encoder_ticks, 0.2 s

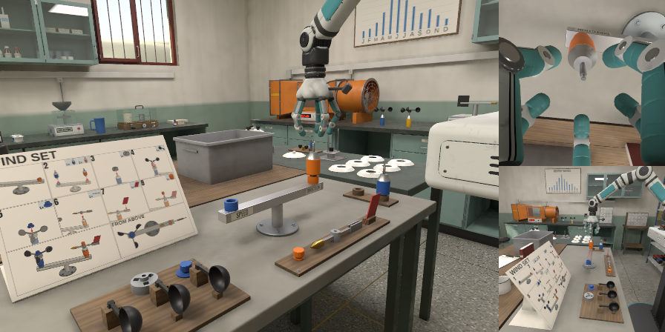R joints 13 34 90 0 55 -60, 633 -128 261, 0 0 -100, 68 74 0, 70, tips 0 -43 147, 41 -13 146, 25 35 146, -25 34 147, -40 -13 146. Torso joints 796. Base. Camera -9 616 380, 77 -60 -22, -62 -79 -3
2193,2438,3077,2050,2677,1363,70,0,-43,147,41,-13,146,25,35,146,-25,34,147,-40,-13,146,796,0,0,2048

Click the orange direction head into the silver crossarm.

2193,2450,3079,2050,2663,1363,63,0,-38,147,37,-12,146,23,32,146,-23,31,147,-37,-12,146,796,0,0,2048
